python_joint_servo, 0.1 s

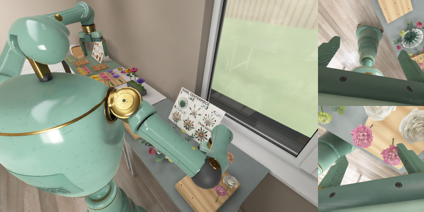R joints -54 50 39 97 108 -95 11, 125 -547 1061, -2 28 -96, -10 -96 -28, 93. L joints 122 11 -104 64 163 -121 93, 486 68 1493, 0 0 -100, 0 -100 0, 110. Torso joints 605. Base. Camera -399 -400 1816, 79 10 -61, 11 -99 -3
right.servo_j([-0.948, 0.867, 0.687, 1.697, 1.886, -1.659, 0.201])
right.gripper.move(0.093)
left.servo_j([2.137, 0.196, -1.808, 1.120, 2.845, -2.119, 1.625])
left.gripper.move(0.110)
torso.move(0.605)
base.move(0.000, 0.000, 0.000)

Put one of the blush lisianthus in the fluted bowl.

right.servo_j([-0.912, 0.621, 0.804, 1.783, 1.651, -1.688, 0.063])
left.servo_j([2.139, 0.193, -1.808, 1.114, 2.848, -2.123, 1.625])
torso.move(0.604)
